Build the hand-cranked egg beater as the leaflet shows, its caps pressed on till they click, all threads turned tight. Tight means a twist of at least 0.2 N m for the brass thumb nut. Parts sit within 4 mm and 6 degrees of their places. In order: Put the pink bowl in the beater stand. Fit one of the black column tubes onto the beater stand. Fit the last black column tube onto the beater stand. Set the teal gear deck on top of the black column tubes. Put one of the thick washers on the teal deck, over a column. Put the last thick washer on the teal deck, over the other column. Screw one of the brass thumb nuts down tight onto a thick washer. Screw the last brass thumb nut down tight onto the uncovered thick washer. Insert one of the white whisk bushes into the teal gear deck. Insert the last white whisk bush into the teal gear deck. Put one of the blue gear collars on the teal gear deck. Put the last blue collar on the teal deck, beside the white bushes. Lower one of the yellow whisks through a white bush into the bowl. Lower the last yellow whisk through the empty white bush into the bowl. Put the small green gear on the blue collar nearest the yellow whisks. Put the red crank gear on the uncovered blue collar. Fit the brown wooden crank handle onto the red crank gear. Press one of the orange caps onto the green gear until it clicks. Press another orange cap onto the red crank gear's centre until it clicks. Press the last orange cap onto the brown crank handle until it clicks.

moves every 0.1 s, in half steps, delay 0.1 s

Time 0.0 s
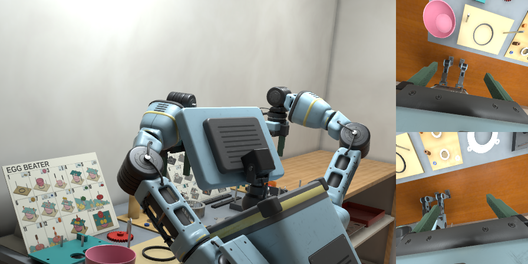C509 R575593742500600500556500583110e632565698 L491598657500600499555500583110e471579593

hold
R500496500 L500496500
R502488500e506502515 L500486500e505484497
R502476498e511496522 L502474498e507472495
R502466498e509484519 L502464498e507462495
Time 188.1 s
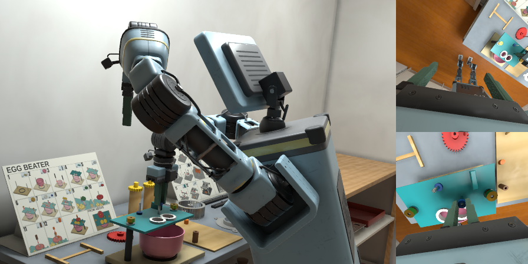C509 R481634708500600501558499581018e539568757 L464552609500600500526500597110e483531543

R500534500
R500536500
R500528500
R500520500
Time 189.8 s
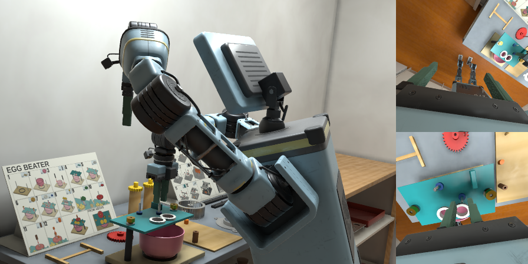C509 R480625710499600500558500581030e540566757 L464552609500600500526500597110e483531543

R479454562505504505500
R470478583505504507500e525496512
R465494594507506511500e528502514
R464502598509506511500e521506511
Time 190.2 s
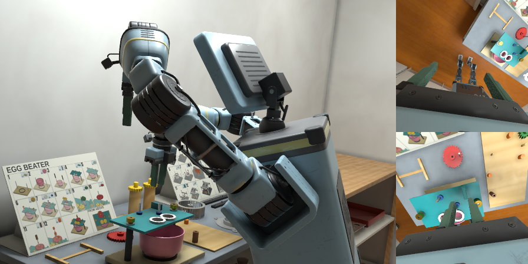C509 R475621726494600504561501579030e546565760 L464552609500600500526500597110e483531543

R466504600509506509500e519510511
R466506598509506509500e513510508
R464506598509506511500e509506505
R464508598510506512500
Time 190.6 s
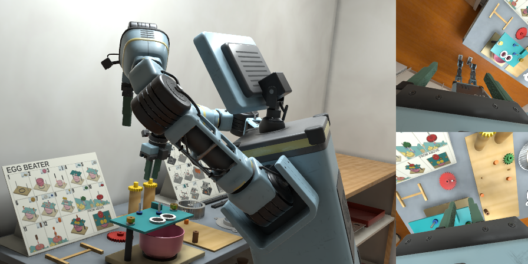C509 R468622748487599510564500577030e549566761 L464552609500600500526500597110e483531543

R466510598510506512500
R466512598509506511500
R466512598509506509500
R464514598509506509500
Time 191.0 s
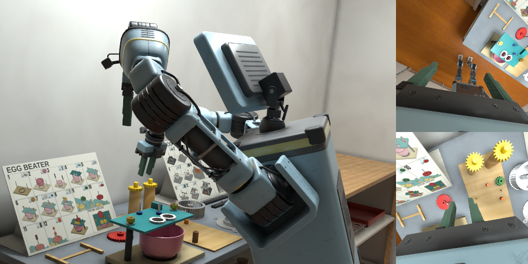C509 R461625770481596518568500574030e548569762 L464552609500600500526500597110e483531543

R464516596510506512500
R468518586511506510500e475512490
R473520575507504509500e473510490
R481524550505502507500
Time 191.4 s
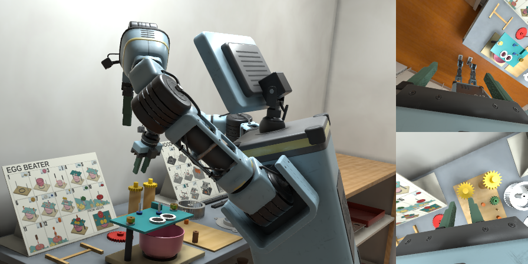C509 R454629791475593525571500571030e543572760 L464552609500600500526500597110e483531543

R488526527
R495520509
hold
R498504498
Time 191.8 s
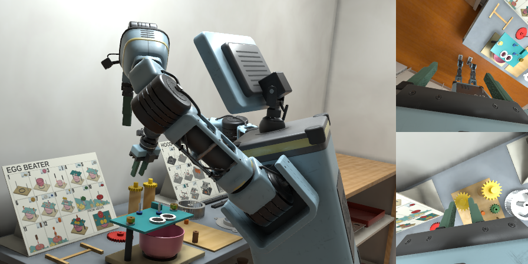C509 R453632793474593526571500570030e541575759 L464552609500600500526500597110e483531543

hold
hold
R500500500
R500502500
R500516500
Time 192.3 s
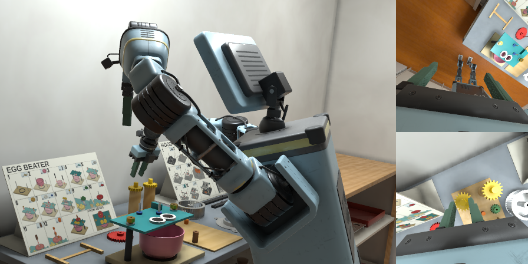C509 R453633793474593526571500570030e541575759 L464552609500600500526500597110e483531543

R498534500
R498542500
R498540498
R500526500
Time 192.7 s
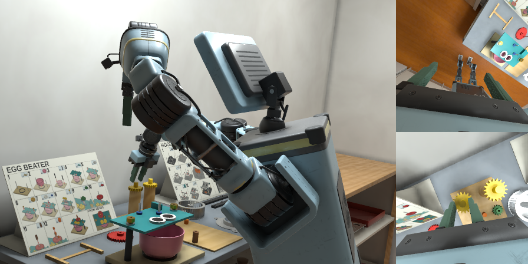C509 R452641793474593526571500570030e540578759 L464552609500600500526500597110e483531543

R500512500
R500504500
hold
hold
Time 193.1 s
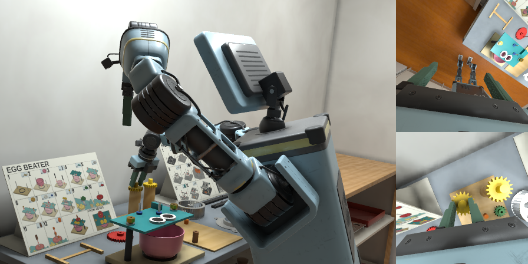C509 R452643793474593526571500570030e540579759 L464552609500600500526500597110e483531543

R500500500500500500470
hold
hold
hold
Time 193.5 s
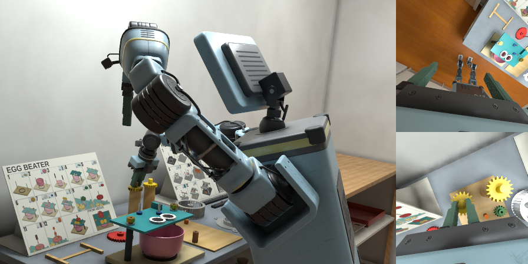C509 R452643793474593526571500570017e540579759 L464552609500600500526500597110e483531543

hold
hold
R500472500
R500442500
R500418500e506458499
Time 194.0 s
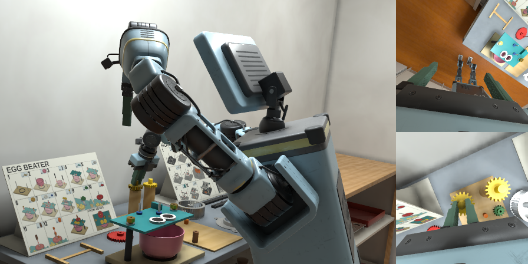C509 R452634793474593526571500570017e541577759 L464552609500600500526500597110e483531543

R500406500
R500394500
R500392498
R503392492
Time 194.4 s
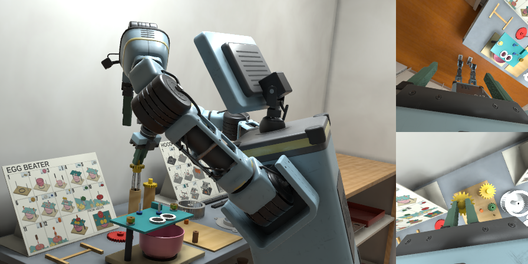C509 R453611792474593526571501571017e541568758 L464552609500600500526500597110e483531543

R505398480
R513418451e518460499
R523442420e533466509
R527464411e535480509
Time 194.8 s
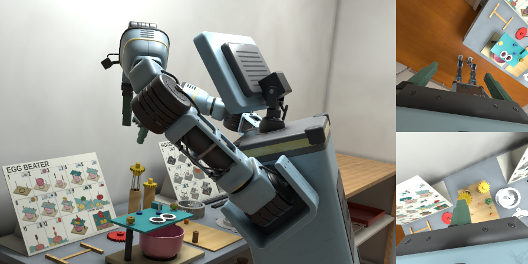C509 R455596782474593526571500571000e545559758 L464552609500600500526500597110e483531543

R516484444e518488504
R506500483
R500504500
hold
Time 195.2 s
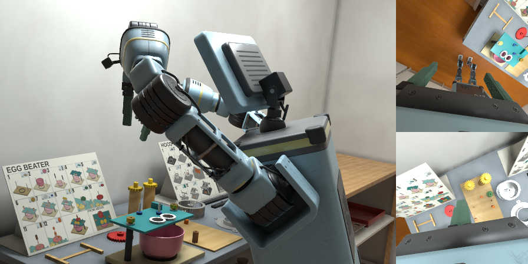C509 R457594775474593526571500571000e547558758 L464552609500600500526500597110e483531543

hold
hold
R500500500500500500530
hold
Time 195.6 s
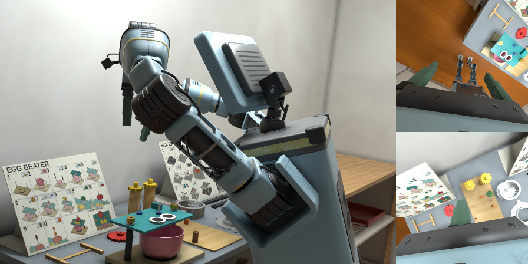C509 R457594775474593526571500571002e547558758 L464552609500600500526500597110e483531543

hold
hold
hold
hold
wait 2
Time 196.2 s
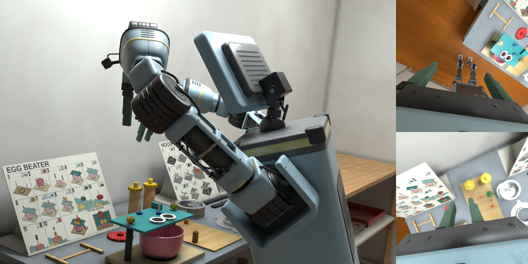C509 R457594775474593526571500571030e547558758 L464552609500600500526500597110e483531543

R496514512
R492532525
R491558537
R488580543
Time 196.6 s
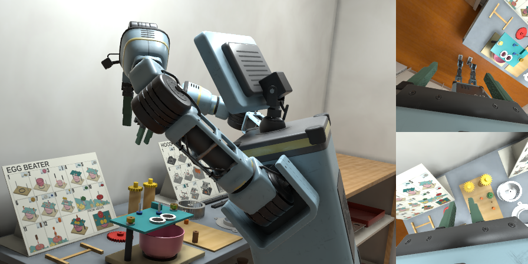C509 R456601780474593526571500571030e546561759 L464552609500600500526500597110e483531543

R488594545
R488596545e486538502
R488590541e488532498
R489580533e486530496
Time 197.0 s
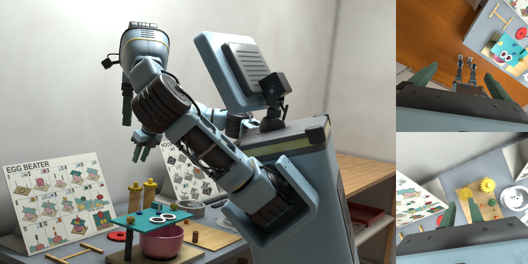C509 R453624790474593526571500570030e543570759 L464552609500600500526500597110e483531543

R493564521
R497546510
R499524504
R500508502
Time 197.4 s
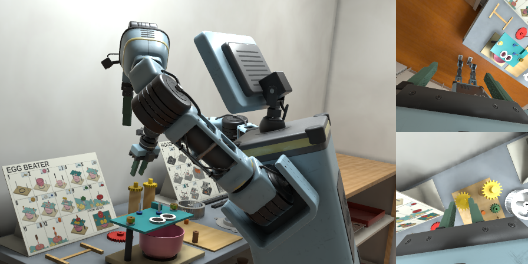C509 R453632793474593526571500570030e541574759 L464552609500600500526500597110e483531543

R500504500
hold
hold
hold
R500516500500498500500
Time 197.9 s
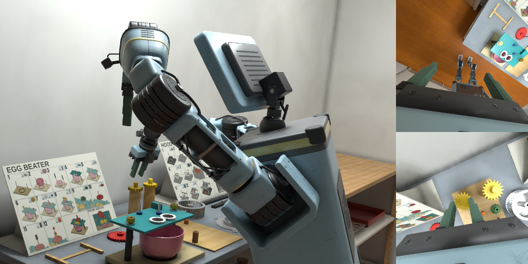C509 R453633793474593526571500570030e541574759 L464552609500600500526500597110e483531543

R500534500
R500542500
R500538500
R500526500
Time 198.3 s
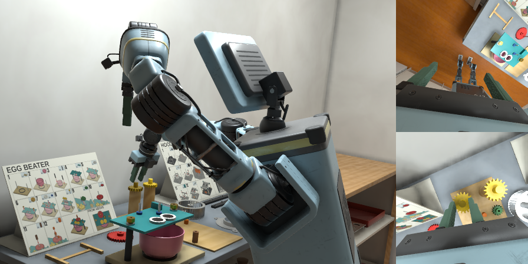C509 R453640793474593526570500571030e540578759 L464552609500600500526500597110e483531543

R500514500
hold
R500502500
R500500500500500500470
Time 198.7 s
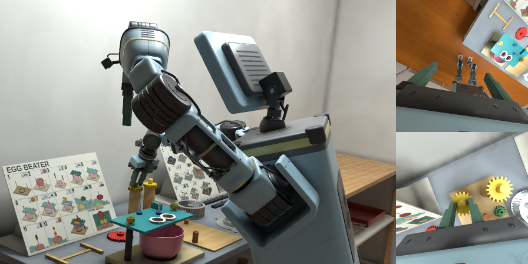C509 R452643793474593526570500571030e540579759 L464552609500600500526500597110e483531543

hold
hold
hold
hold
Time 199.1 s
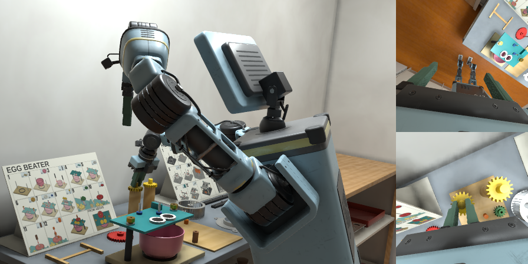C509 R452643793474593526570500571017e540579759 L464552609500600500526500597110e483531543

hold
R500474500
R500444500
R500418500e506460499
R500406500
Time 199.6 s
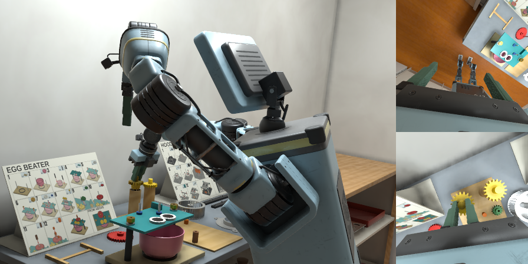C509 R453629793473593526570500571017e541574759 L464552609500600500526500597110e483531543

R500394498
R500392498
R501392494
R506398483e499452490
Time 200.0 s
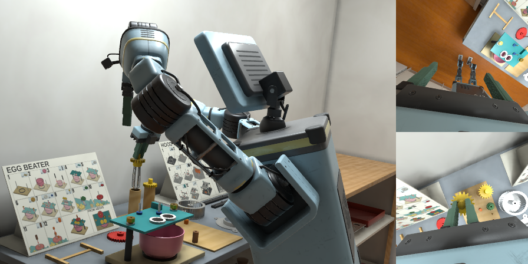C509 R453608792474593525570500571017e541566757 L464552609500600500526500597110e483531543

R515418450
R524440418
R527462405
R531474397500502500500
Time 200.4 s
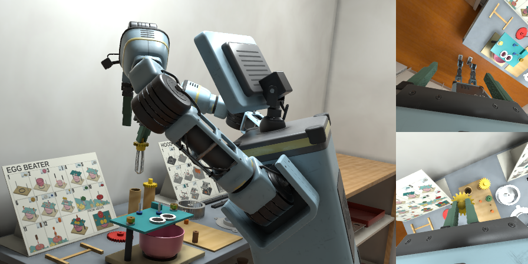C509 R457594777473593526570500571017e547558758 L464552609500600500526500597110e483531543

R531484395e522486505
R531488393e514482500
R531494391e505484497
R529500391e499490496
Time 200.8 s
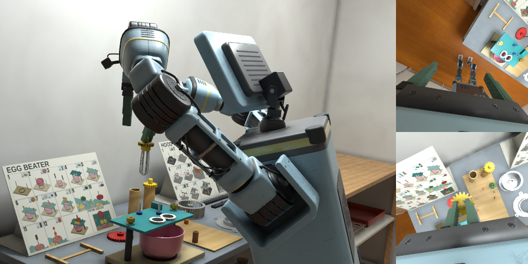C509 R464591750474593527571500571017e550555759 L464552609500600500526500597110e483531543

R529500391e493484491
R531506391e488484488
R531508393e482484485
R529510393e474482480
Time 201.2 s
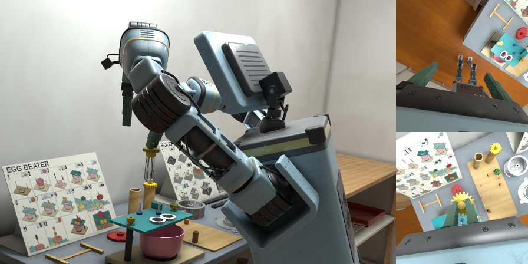C509 R471592727474593527571500571017e548552756 L464552609500600500526500597110e483531543

R529512393e467478473
R531518393e464480471
R531520393e460482468
R529526397e455478459 L500500500
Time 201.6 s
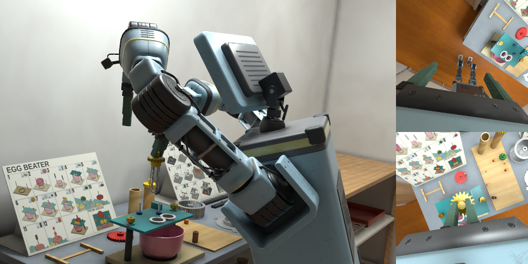C509 R476595706474593527571499570017e540547750 L464552609500600500526500597110e483531543

R525532409
R523538422
R515542452
R505536478498498500500
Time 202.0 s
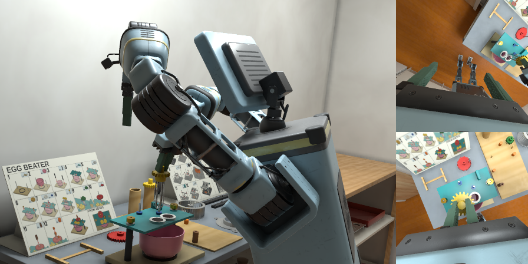C509 R480604689474593527571499570017e530545742 L464552609500600500526500597110e483531543

R503522494
R502510500
R500502500
hold
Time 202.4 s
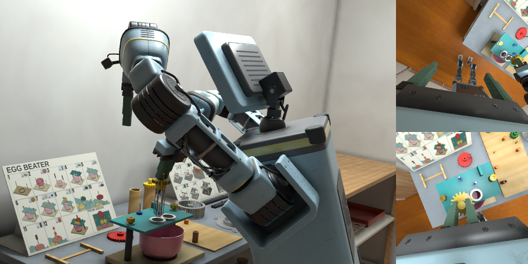C509 R481607689474593527570500571017e529547742 L464552609500600500526500597110e483531543

hold
hold
R498528500500502500500
R498560500
R500586500e478534499
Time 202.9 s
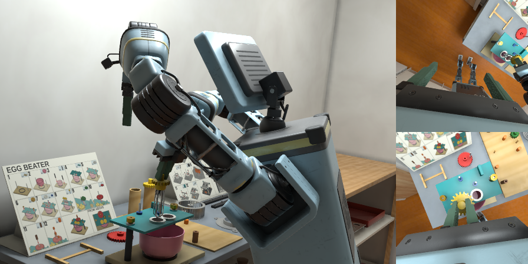C509 R480611689474593527571499570017e527550742 L464552609500600500526500597110e483531543

R500594500e476536497
R500578500
R502554498
R500528498
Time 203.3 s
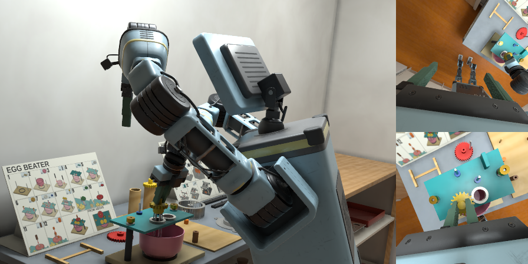C509 R480629689474593527571499570017e523557742 L464552609500600500526500597110e483531543

R502516500
hold
hold
R500500500
